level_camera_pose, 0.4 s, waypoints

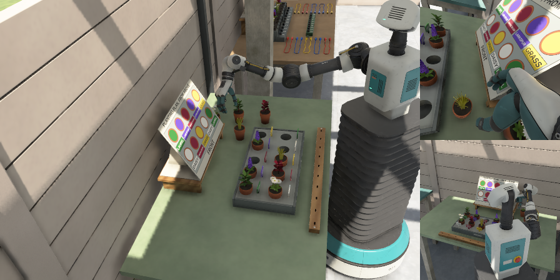R 5 1033 1600, 24 94 -24, -71 0 -70, 67, tips 15 5 124, 23 88 125, 6 88 125, -10 41 66, -21 39 59. Base. Camera 1161, -6 61 79, 100 9 0
R501758650524594476429500430067t500500500i500500500m500500500r500500500l500500500 B500500500

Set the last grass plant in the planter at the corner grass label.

R511785641523594476429500430068m500501500l501500500
